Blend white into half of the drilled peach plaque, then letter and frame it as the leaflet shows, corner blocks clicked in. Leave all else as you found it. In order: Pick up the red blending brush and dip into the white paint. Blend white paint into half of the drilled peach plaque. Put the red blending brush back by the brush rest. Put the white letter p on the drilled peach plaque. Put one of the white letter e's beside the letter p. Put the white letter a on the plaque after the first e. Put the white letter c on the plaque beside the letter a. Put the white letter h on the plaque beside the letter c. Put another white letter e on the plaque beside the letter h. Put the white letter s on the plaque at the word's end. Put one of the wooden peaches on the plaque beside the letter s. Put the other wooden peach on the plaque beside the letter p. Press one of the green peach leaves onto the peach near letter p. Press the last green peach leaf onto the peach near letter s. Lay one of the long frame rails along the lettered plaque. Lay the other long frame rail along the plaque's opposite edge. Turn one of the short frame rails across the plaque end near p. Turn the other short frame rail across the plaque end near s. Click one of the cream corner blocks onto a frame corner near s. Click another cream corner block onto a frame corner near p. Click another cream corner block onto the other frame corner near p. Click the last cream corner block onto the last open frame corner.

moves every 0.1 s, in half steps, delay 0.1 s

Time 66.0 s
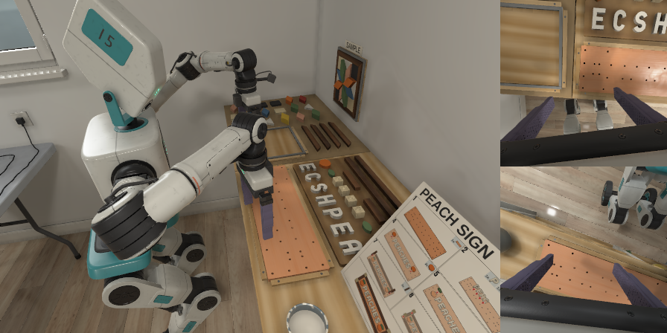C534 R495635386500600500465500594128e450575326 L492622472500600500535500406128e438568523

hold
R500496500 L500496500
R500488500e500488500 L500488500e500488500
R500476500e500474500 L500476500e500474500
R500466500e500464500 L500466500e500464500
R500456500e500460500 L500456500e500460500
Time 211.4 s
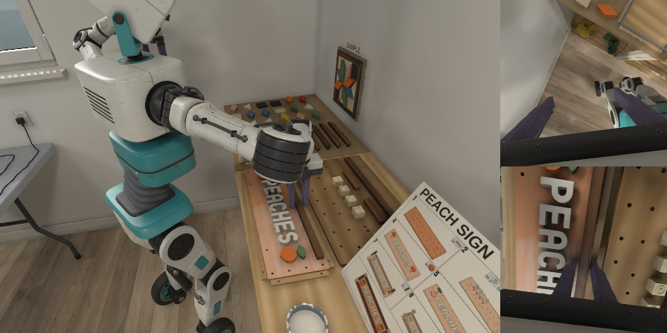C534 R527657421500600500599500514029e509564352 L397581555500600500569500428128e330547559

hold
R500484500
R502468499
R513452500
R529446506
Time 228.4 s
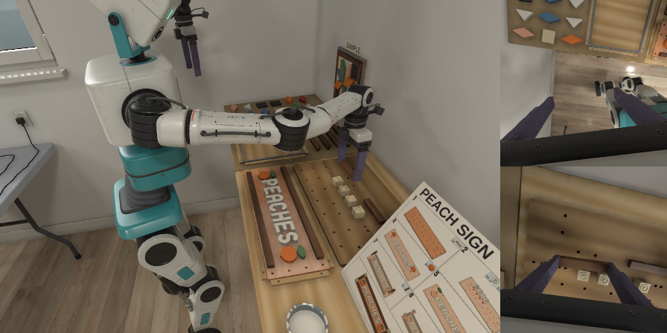C534 R572646450501600500524500403101e517577398 L435581551500600500541500409128e373547577

R406502531500444503500
R405500534500444503500
R405500534500444503500
R406500535500444503500
R408502534501444502500
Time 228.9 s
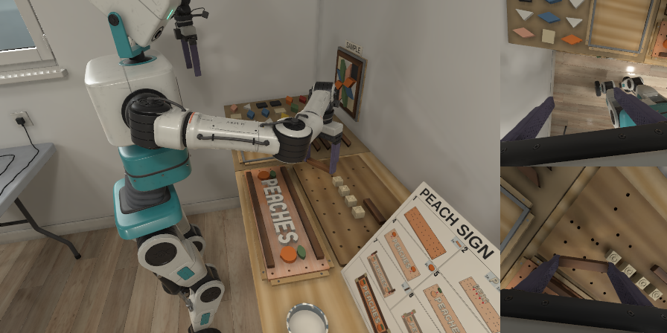C534 R545646459501600500572499431101e517579389 L435581551500600500541500409128e373547577

R407502532501442502500
R407500532500442503500
R408500534498444501500
R408500534500444500500
R410500533501446502500
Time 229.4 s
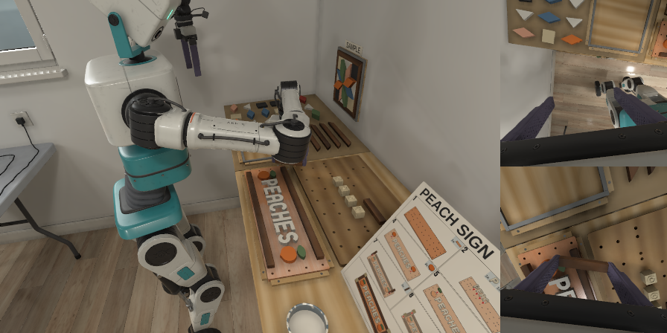C534 R520646468501600500598499479101e517581394 L435581551500600500541500409128e373547577

R420504527500450503500
R435508524500458503500
R459520516501476502500
R482530506500492500500
R494532502
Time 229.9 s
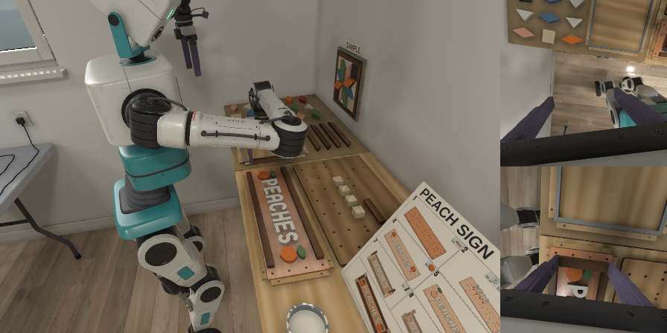C534 R503649474500600500599500514101e516583400 L435581551500600500541500409128e373547577

R498526501
R500516500
hold
hold
hold
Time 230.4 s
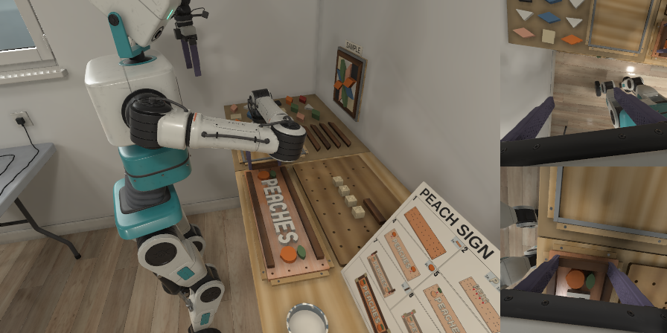C534 R502654474500600500599500515101e515585400 L435581551500600500541500409128e373547577

R500502500
R500504500
R500508500
R500508500500498500500
R500508500
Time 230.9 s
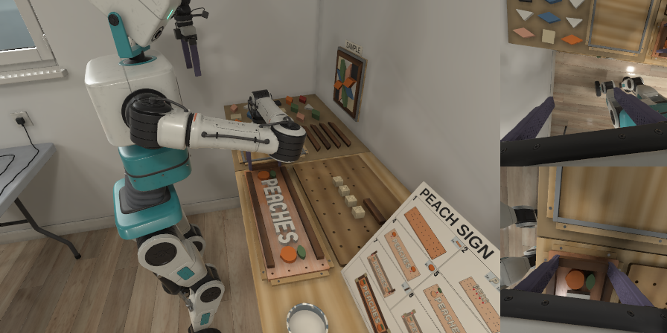C534 R502655474500600500599500515101e515586400 L435581551500600500541500409128e373547577

R500508500
R500510500
R500508500
R500506500
hold
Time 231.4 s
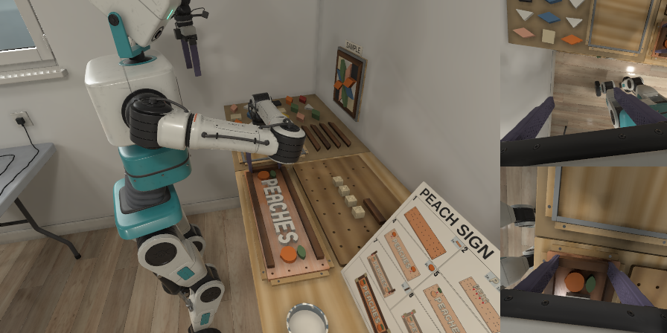C534 R502657474500600500599500515101e515587400 L435581551500600500541500409128e373547577

hold
R500500500
hold
hold
hold
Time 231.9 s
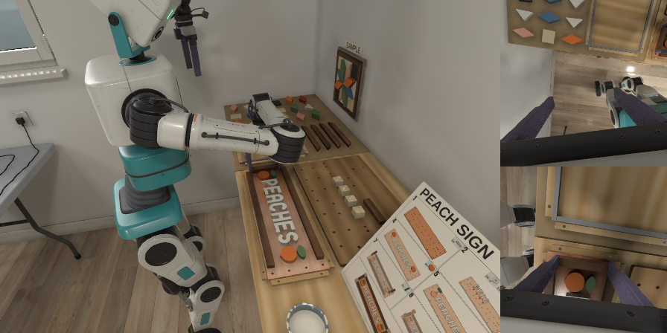C534 R502657474500600500599500515101e515587400 L435581551500600500541500409128e373547577

R500500500500500500513
hold
hold
hold
hold
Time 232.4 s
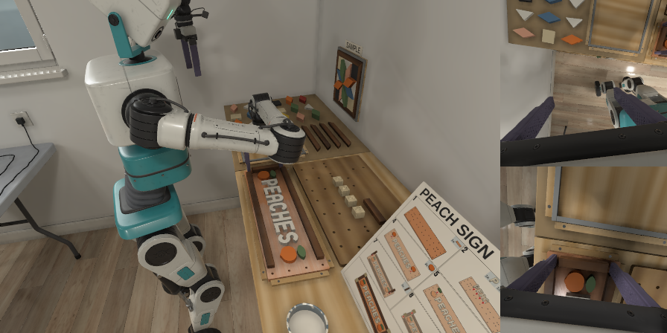C534 R502657474500600500599500515114e515587400 L435581551500600500541500409128e373547577

hold
R500488500
R500474500500502500500
R506454495500504500500
R519444486500508500500
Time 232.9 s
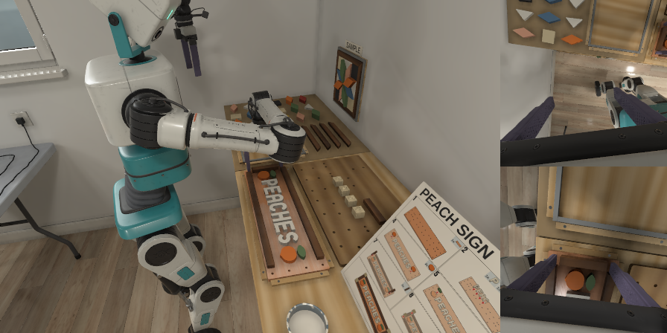C534 R502654474500600500599500515114e515585400 L435581551500600500541500409128e373547577

R544462465500524500500
R566486445500538500500
R576498435500544500500
R578500434500546500500
R578500434500546500500
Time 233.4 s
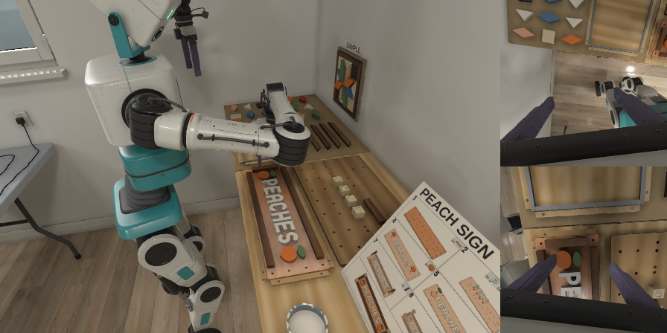C534 R516646463500600500599500489114e517581388 L435581551500600500541500409128e373547577

R579500436498544501500
R579500436498544501500
R579498436499544498500
R578498434499544498500
R580500433499544498500
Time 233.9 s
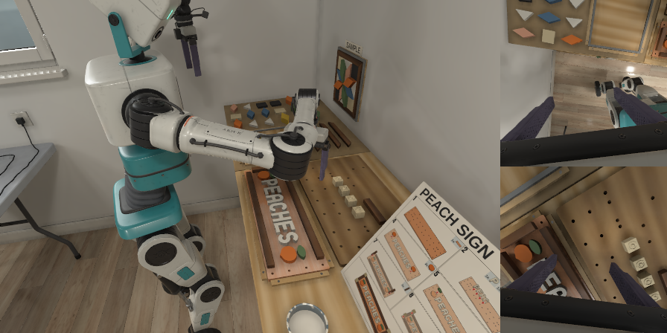C534 R537646446499600500586501449114e515579374 L435581551500600500541500409128e373547577

R581500434499546498500
R579500436499546498500
R579500436502544499500
R579500436500544497500
R579498436499544498500
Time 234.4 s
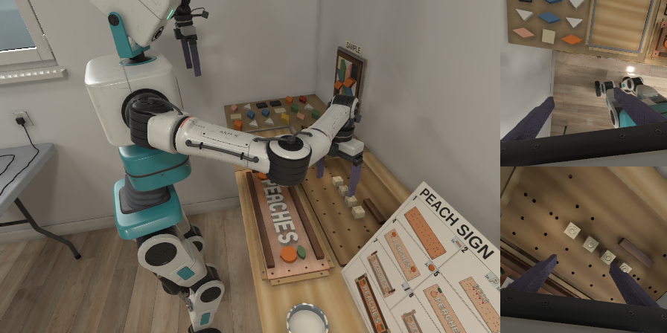C534 R559646428499600500556501417114e513578368 L435581551500600500541500409128e373547577

R578498437499544498500
R574502439499544498500
R566508445499540498500
R545514466499524498500
R522520486
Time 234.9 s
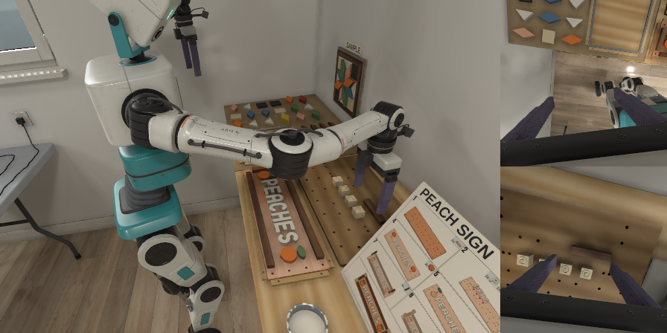C534 R579647411499600501518501402114e515577373 L435581551500600500541500409128e373547577

R508514497
R502506499499500498500
hold
R500500500
hold
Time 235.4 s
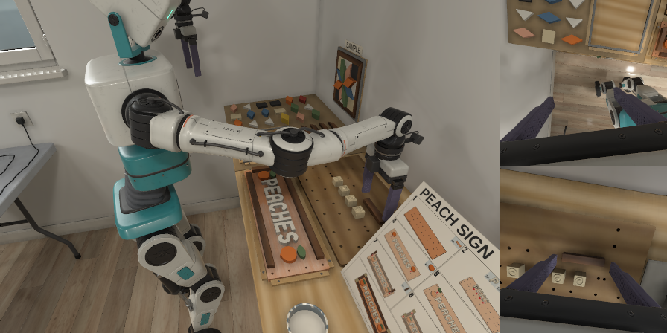C534 R582650409500600500514500401114e515578375 L435581551500600500541500409128e373547577

R500506500
R500516500
R500526500
R501530502
R498528501
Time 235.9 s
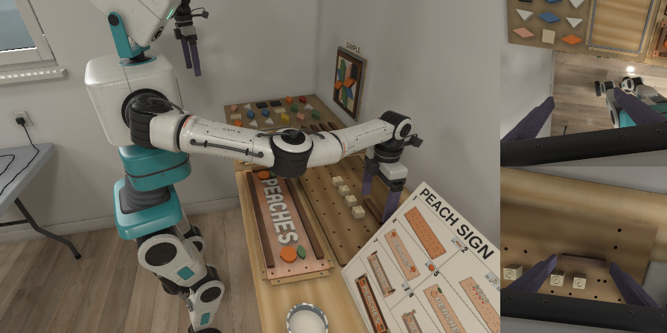C534 R582653409500600500515500401114e515580376 L435581551500600500541500409128e373547577

R500520500
R500510500
hold
hold
R500500500500500500475
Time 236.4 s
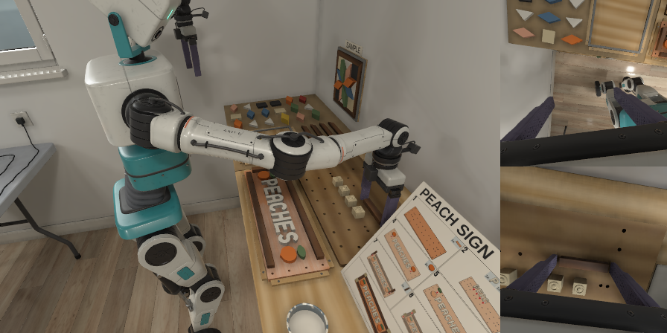C534 R582657409500600500515500401114e515581377 L435581551500600500541500409128e373547577

hold
hold
R500500500
hold
hold
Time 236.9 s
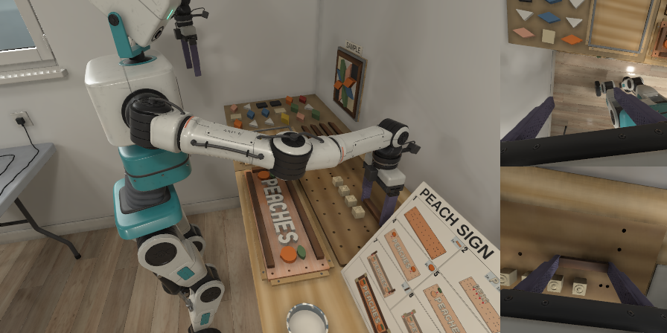C534 R582657409500600500515500401101e515581377 L435581551500600500541500409128e373547577

hold
hold
R500490500
R500478500
R500464500
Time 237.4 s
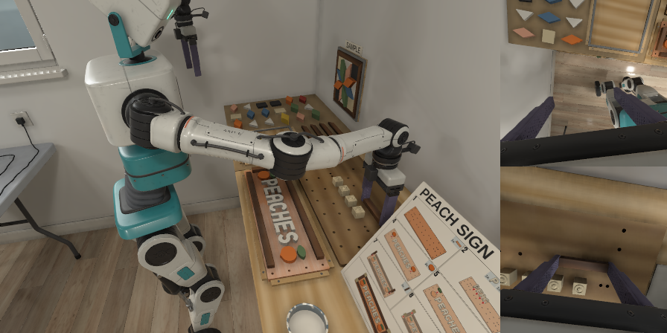C534 R582656409500600500515500401101e515580376 L435581551500600500541500409128e373547577

R498456497500498500500
R483458488500488500500
R464468475500476500500
R443482458501460502500
R428496447501448502500
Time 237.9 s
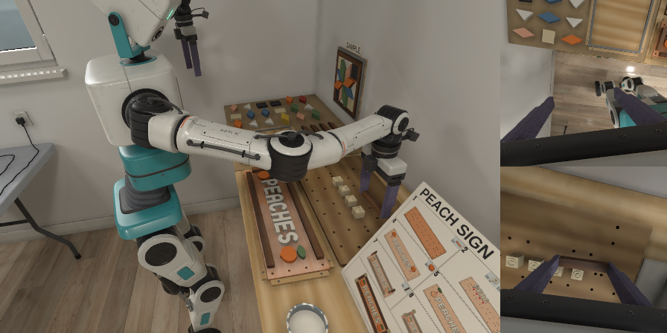C534 R579646406501600499524499403101e513577368 L435581551500600500541500409128e373547577

R420502443501444502500
R418500444500444503500
R418500444501444504500
R418502441500442503500
R418502441501442502500
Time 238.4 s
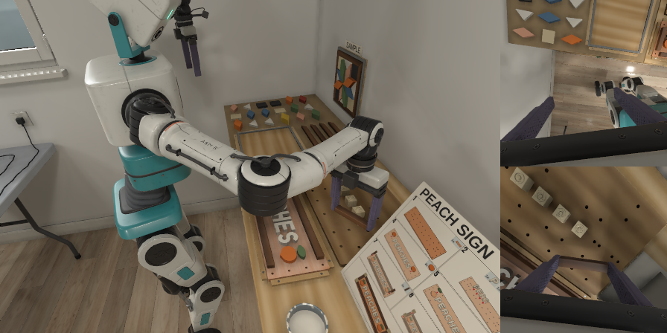C534 R558646391501600500568499427101e499574343 L435581551500600500541500409128e373547577

R418502441500444503500
R420500443500444503500
R420500443500444503500
R420502443500444503500
R422502443501444502500
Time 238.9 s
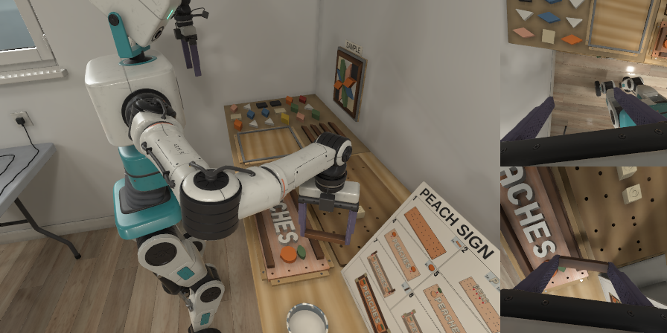C534 R533646373501600500598499478101e475564324 L435581551500600500541500409128e373547577

R431502452501450502500e424468469
R446508461500458503500
R468520477498476501500
R483530488500492500500
R494532495500498500500
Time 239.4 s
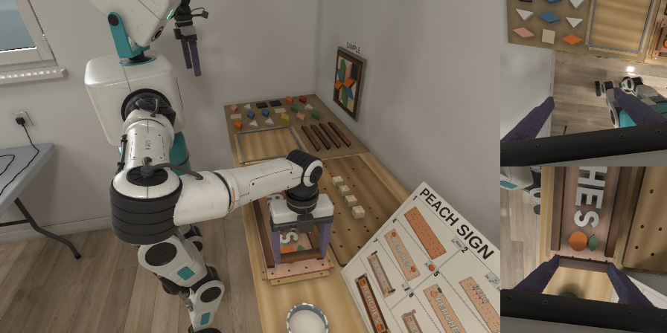C534 R519649363500600500599500514101e462559319 L435581551500600500541500409128e373547577

R499526498
R500516500
hold
hold
hold
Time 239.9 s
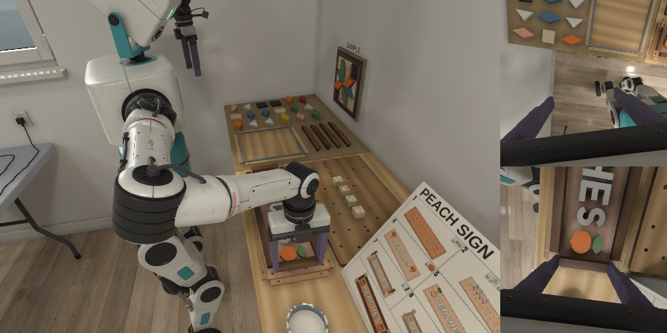C534 R519654362500600500599500515101e463559319 L435581551500600500541500409128e373547577

R500502500
R500504500
R500508500
R500508500
R500508500
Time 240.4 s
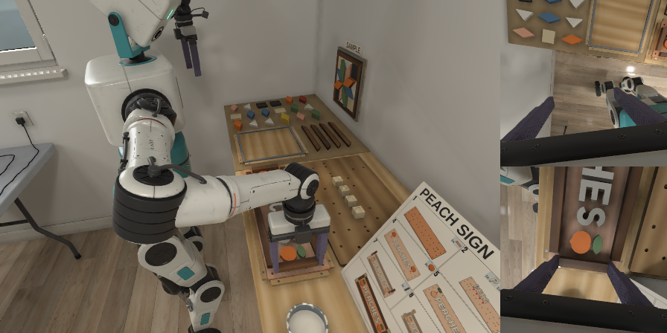C534 R519655362500600500599500515101e464559320 L435581551500600500541500409128e373547577

R500510500
R500510500
R500508500
R500506500
hold
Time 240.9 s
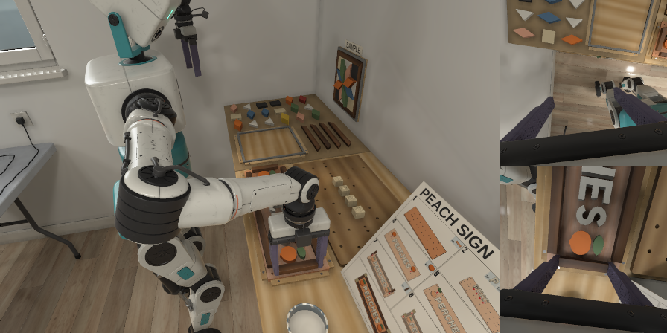C534 R519657362500600500599500515101e464559320 L435581551500600500541500409128e373547577

hold
R500500500
hold
hold
hold
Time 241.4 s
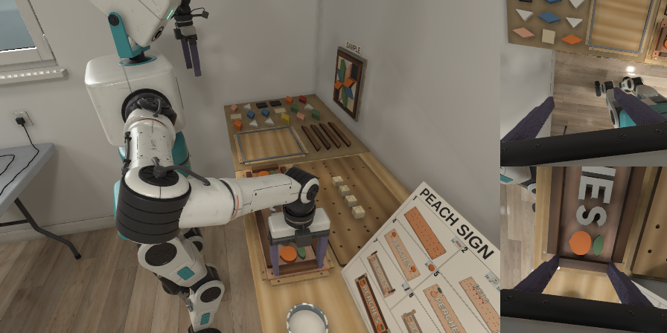C534 R519657362500600500599500515101e464559320 L435581551500600500541500409128e373547577

R500500500500500500513
hold
hold
hold
hold
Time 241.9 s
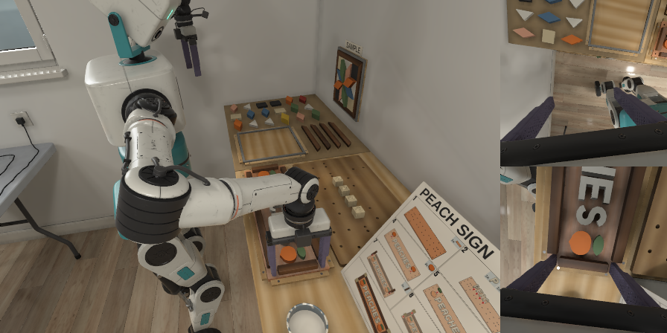C534 R519657362500600500599500515114e464559320 L435581551500600500541500409128e373547577

hold
R500486500
R501470502500500500497
R508454511
R521446524
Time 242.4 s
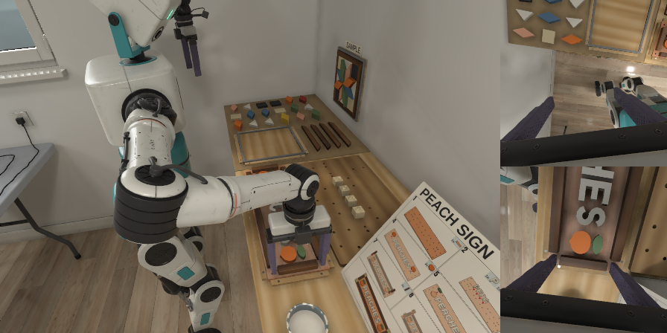C534 R519653363500600500599500515114e463559319 L435581551500600500541500409128e373547577

R540462547
R560486570
R570500580
R571502582500500500466
R571500582
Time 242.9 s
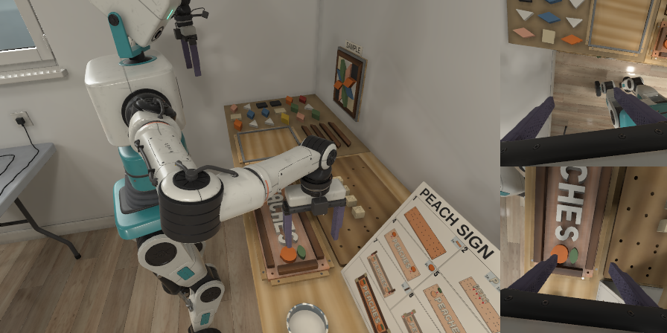C534 R533646379499600500599501515100e483568328 L435581551500600500541500409128e373547577

R571498582500500497476
R570498580e574524569
R570500580499500498488
R571500582
R570500580502500499490
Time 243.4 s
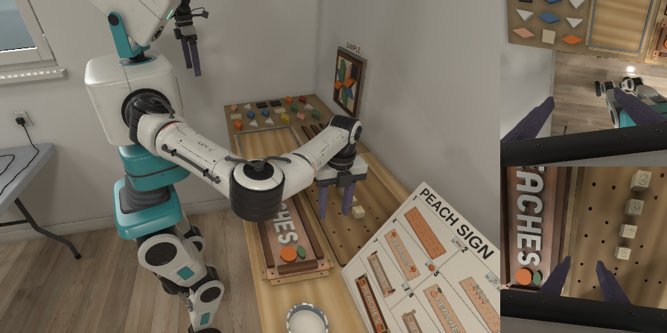C534 R552646401499600500599501514053e503576349 L435581551500600500541500409128e373547577

R568498577
R561500572500500497497
R546506551
R527510530
R514508512
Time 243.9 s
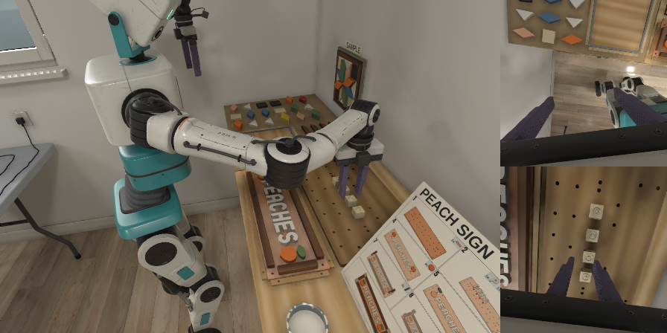C534 R567647419499600500599501514040e513578368 L435581551500600500541500409128e373547577

hold
hold
R499500498500500500500
R499502498
R500512500
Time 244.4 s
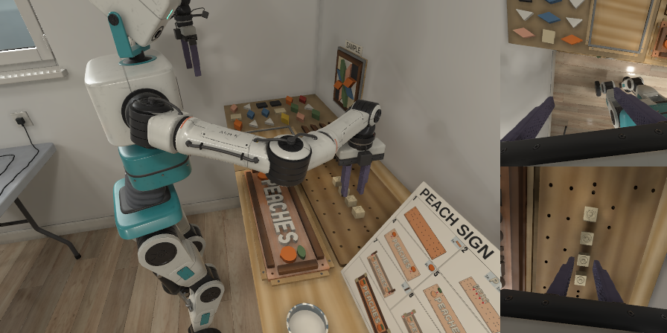C534 R568647420500600500599500514040e513579369 L435581551500600500541500409128e373547577

R500524500
R500530500
R500528500
R500516500
hold
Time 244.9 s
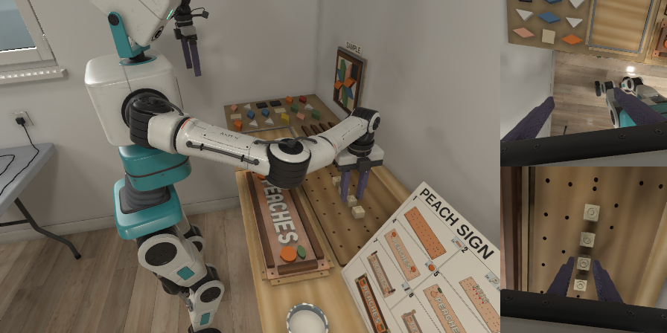C534 R568653420500600500599500514040e513581369 L435581551500600500541500409128e373547577

hold
R500500500500500500474
hold
hold
hold
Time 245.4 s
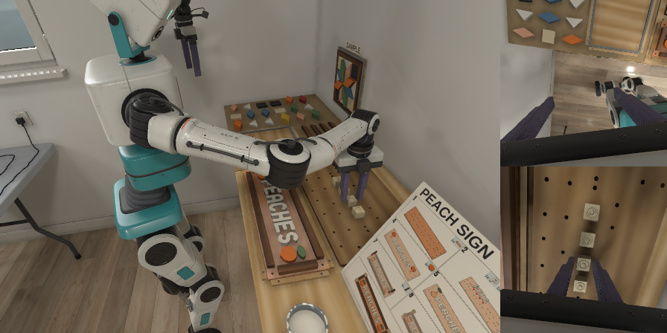C534 R568654420500600500599500514027e513581370 L435581551500600500541500409128e373547577

hold
hold
hold
hold
R500490500
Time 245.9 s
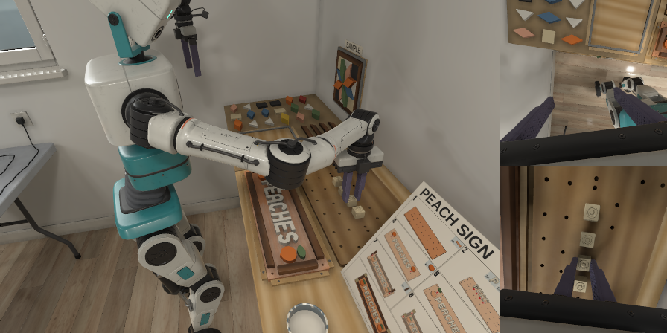C534 R568654420500600500599500514027e513581370 L435581551500600500541500409128e373547577

R499478498
R499462498
R497454492
R480464467
R462480439
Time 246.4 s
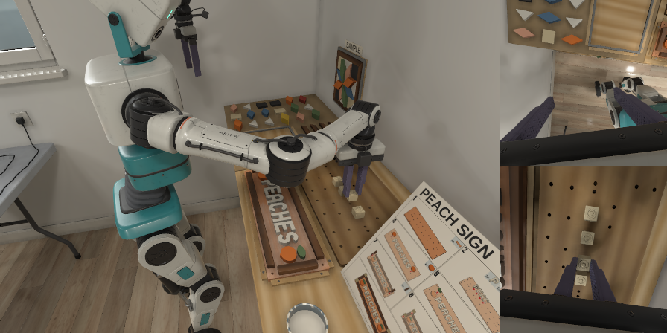C534 R567645419500600500599500514027e512577365 L435581551500600500541500409128e373547577

R450492417
R444498409
R442500406
R442500406
R444500405
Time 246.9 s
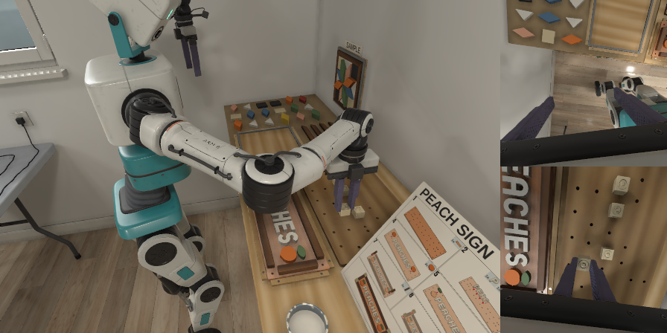C534 R555644398501600500599499514027e501575345 L435581551500600500541500409128e373547577

R443502408
R443502408
R446502411
R455506426
R466514445
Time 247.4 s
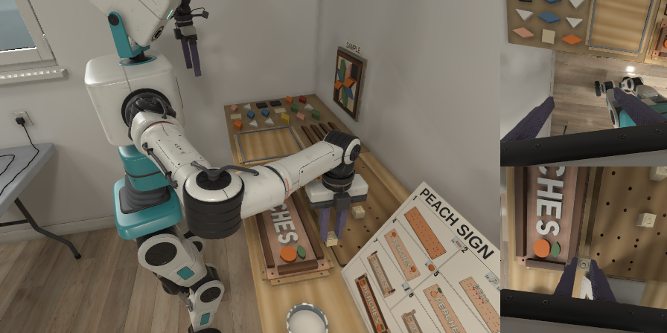C534 R538644370500600500599500514027e477565325 L435581551500600500541500409128e373547577

R483522470
R494524489
R499516498
R500506500
hold
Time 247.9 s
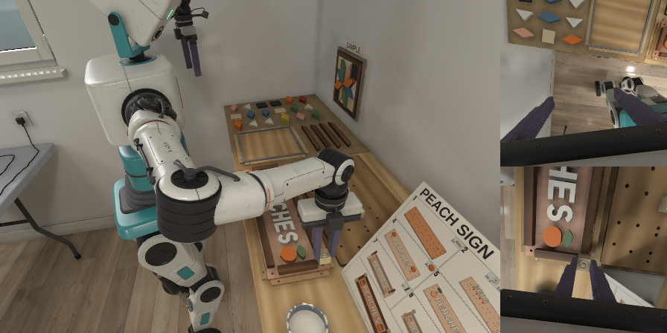C534 R535649365500600500599500514027e475564324 L435581551500600500541500409128e373547577

hold
R500502500
R500506500
R500510500
R500510500
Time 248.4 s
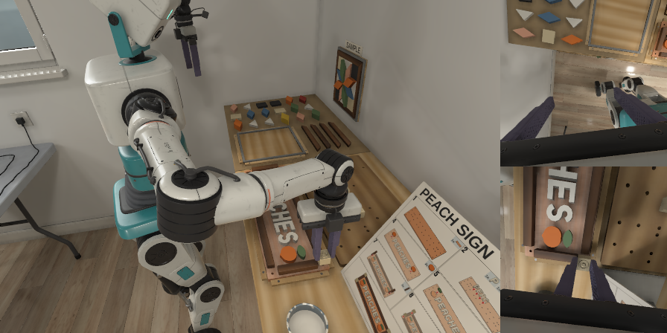C534 R535649365500600500599500514027e475564324 L435581551500600500541500409128e373547577

R500510500
R500510500
R500510500
R500510500500498500500
R500510500
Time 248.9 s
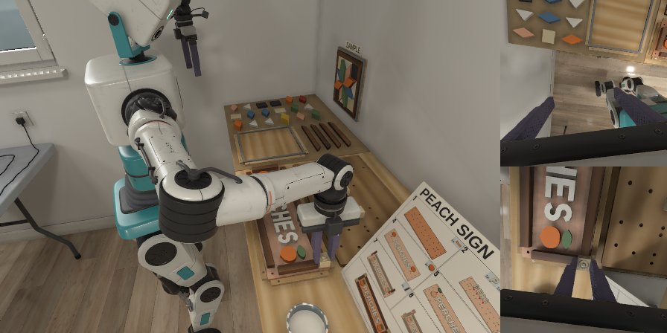C534 R535653365500600500599500514027e475565324 L435581551500600500541500409128e373547577

R500510500
R500510500
R500514500
R500518500
R500524500
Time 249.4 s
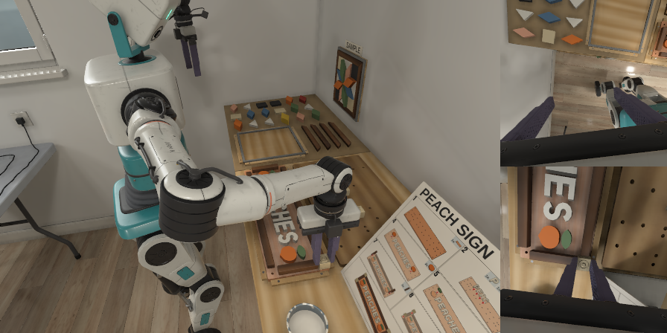C534 R535654365500600500599500515027e476565324 L434581551500600500541500409128e373547577

R500526500
R499530498
R502502499
hold
hold
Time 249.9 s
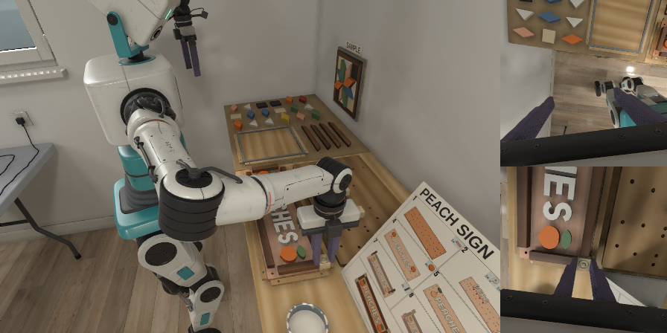C534 R535654365500600501599500515027e475565324 L435581551500600500541500409128e373548577

hold
hold
hold
R497502500498500501513
hold
